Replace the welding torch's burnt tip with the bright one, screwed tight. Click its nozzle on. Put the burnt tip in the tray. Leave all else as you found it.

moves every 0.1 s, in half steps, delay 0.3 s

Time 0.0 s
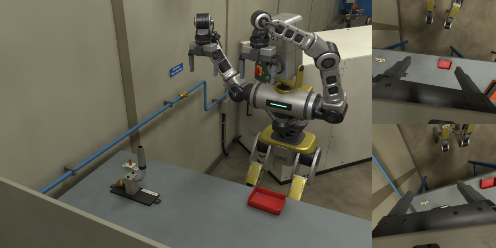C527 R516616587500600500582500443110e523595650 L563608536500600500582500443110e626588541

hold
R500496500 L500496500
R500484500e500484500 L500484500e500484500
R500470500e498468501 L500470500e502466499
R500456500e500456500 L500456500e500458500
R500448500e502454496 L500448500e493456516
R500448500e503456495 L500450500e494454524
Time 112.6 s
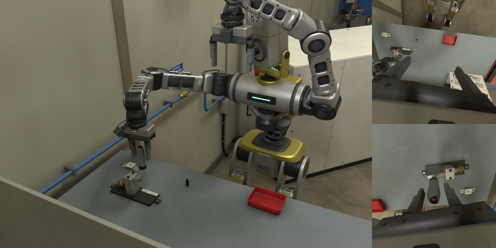C527 R455658492501600500408501539048e461611563 L533580492500600500583500444110e597560497

R544438518500492500500
R564484527500486500500
R574528532500480500500
R569560528500480500500
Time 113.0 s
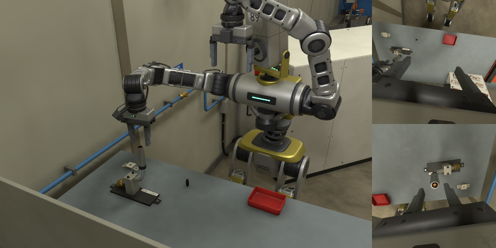C527 R458642493500600500407500537048e463604564 L533580492500600500583500444110e597560497

R562578524502480499500
R558586522502480499500e490528516
R555584522499482498500e493522514
R555582522499482498500
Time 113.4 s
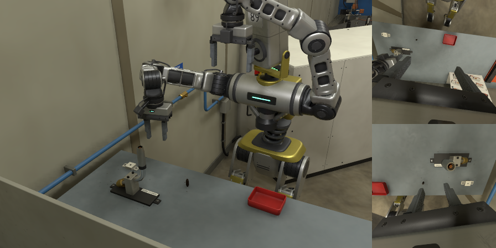C527 R473649499499600500403499524048e461609569 L533580492500600500583500444110e597560497

R556584523502482499500
R553584523502480499500
R548584520500480500500
R534584513500482500500
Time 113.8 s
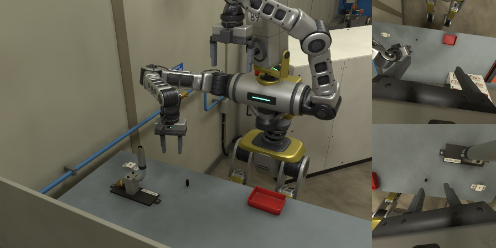C527 R485667504500600500400500510048e459614571 L533580492500600500583500444110e597560497

R521578509499484498500
R508562504499488498500
R501542502500492500500
R500524500
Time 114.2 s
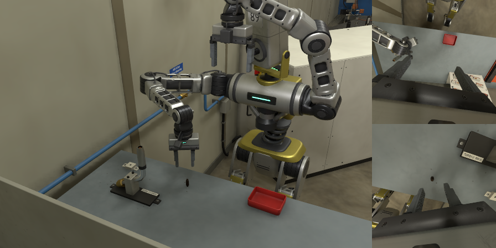C527 R494686508500600500400500495048e459622569 L533580492500600500583500444110e597560497

R499512498500498500500
R499504498
R500502500
hold
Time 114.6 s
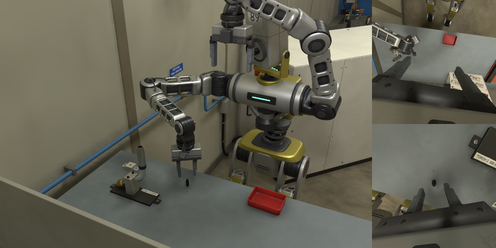C527 R495694508500600500400500490048e459625569 L533580492500600500583500444110e597560497

hold
R500502500500500500476
R500512500
R500524500e500504497
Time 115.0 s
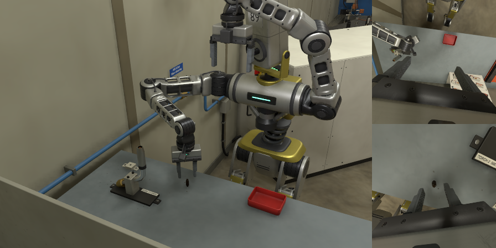C527 R495694508500600500401500490048e459625568 L533580492500600500583500444110e597560497

R500532500e500506494
R500532500
R501528502
R501524502
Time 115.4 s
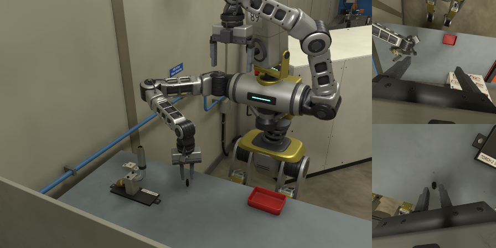C527 R495699508500600500401500490024e459626568 L533580492500600500583500444110e597560497

R500514500
hold
hold
hold
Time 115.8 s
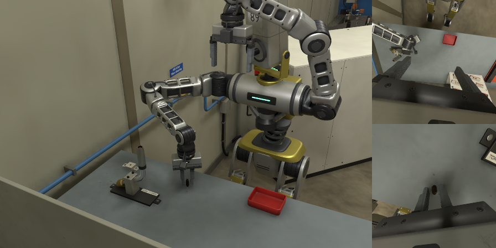C527 R495704508500600500401500490024e459628567 L533580492500600500583500444110e597560497

R500500500500500500476
hold
hold
hold
hold
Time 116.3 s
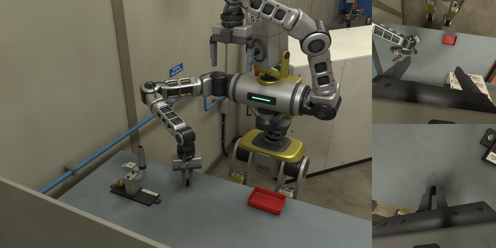C527 R495704508500600500401500490011e459628567 L533580492500600500583500444110e597560497

hold
R500480500
R502456499
R512434495
R526424491
R556438479
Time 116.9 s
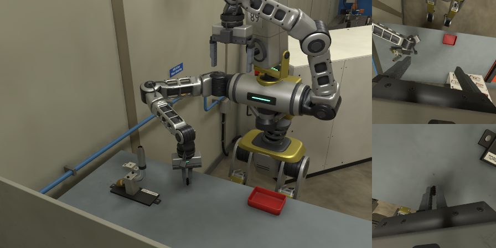C527 R495699508500600500401500490011e459626568 L533580492500600500583500444110e597560497

R582460467e520474428
R596476461
R597480460
R598482461
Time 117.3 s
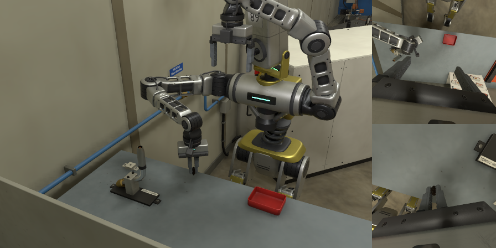C527 R506686504500600500401500490011e461620559 L533580492500600500583500444110e597560497

R598484461
R598488461
R598492461
R598496461
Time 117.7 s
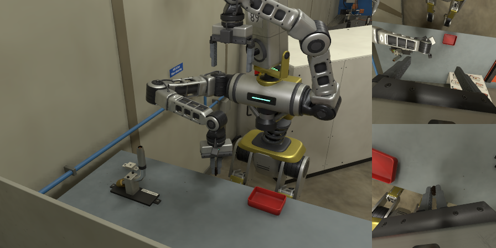C527 R528682495500600501401500490011e471618539 L533580492500600500583500444110e596560497

R600496460
R599498459
R594504462
R578522468
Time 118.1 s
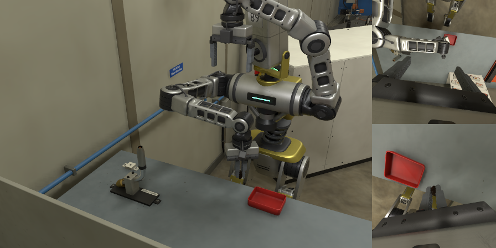C527 R549681486500600501401500490011e487618522 L533580492500600500583500444110e596560497

R557540478
R529548488
R509542495
R499528498
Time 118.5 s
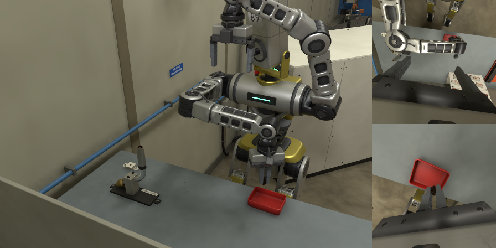C527 R566686480500600501401500490011e503621513 L534580492500600500583500444110e596560497

R499512498
R498506501
hold
hold
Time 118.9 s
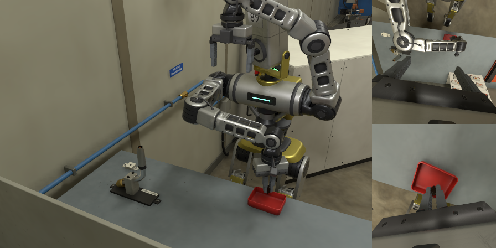C527 R567692479500600500401500490011e505625512 L533580492500600500583500444110e596560497

hold
R500520500
R500540500
R502544499
R500538500
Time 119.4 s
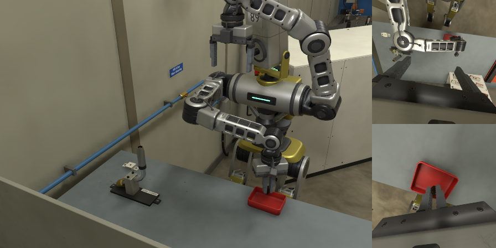C527 R567693479500600500401500490011e505626512 L533580492500600500583500444110e596560497

R500526500
R500514500
R500506500
hold
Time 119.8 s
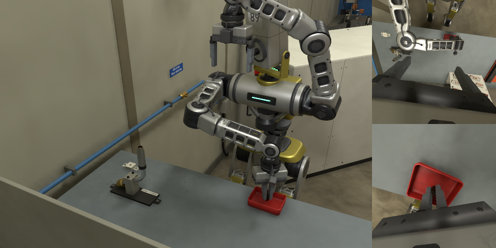C527 R567702479500600500401500490011e505630512 L533580492500600500583500444110e596560497

hold
R500500500500500500533
hold
hold
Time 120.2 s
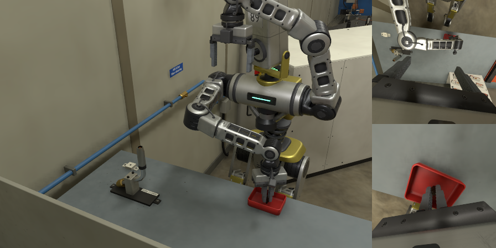C527 R568703479500600500401500490011e506630512 L533580492500600500583500444110e596560497

hold
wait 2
R500496500
R500480500
R500458500
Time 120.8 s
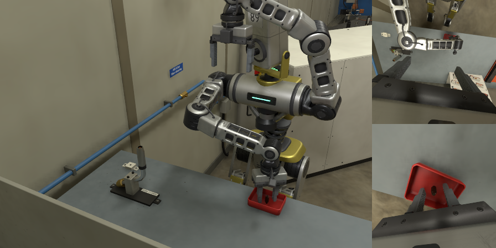C527 R568703479500600500401500490044e506630512 L533580492500600500583500444110e596560497

R498432501
R497414505e491444505
R494406518e485440510
R489404530e475448516
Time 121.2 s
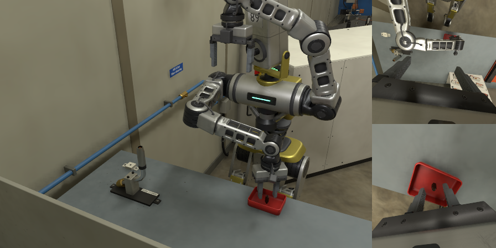C527 R567694479500600500401500490044e505626512 L533580492500600500583500444110e596560497

R485412541e470456520
R485426544e473460520
R488448536e480470517
R491466523
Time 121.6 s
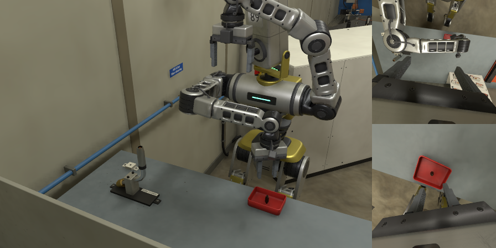C527 R565674485500600500401500490044e500614515 L533580492500600500583500444110e597560497

R496484511
R498496504
hold
R500500500
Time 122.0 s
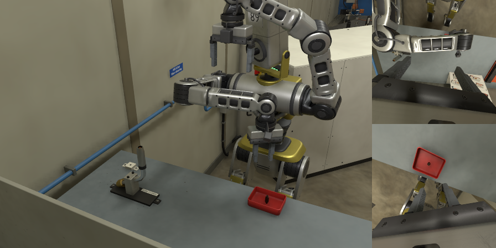C527 R563665491500600500401500490044e496609518 L533580492500600500583500444110e597560497

hold
hold
hold
hold
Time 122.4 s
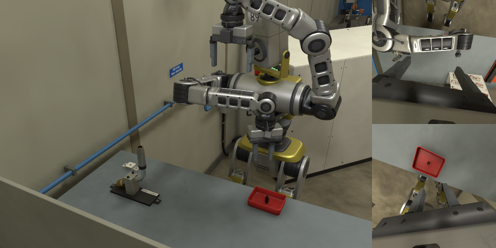C527 R563665491500600500401500490044e497609518 L533580492500600500583500444110e597560497

hold
hold
hold
hold
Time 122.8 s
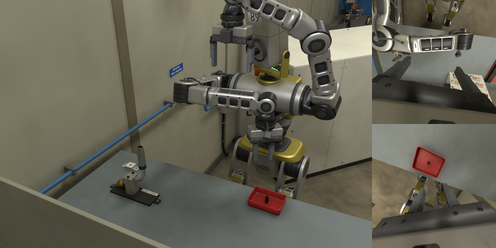C527 R563665491500600500401500490044e497609518 L533580492500600500583500444110e597560497

done
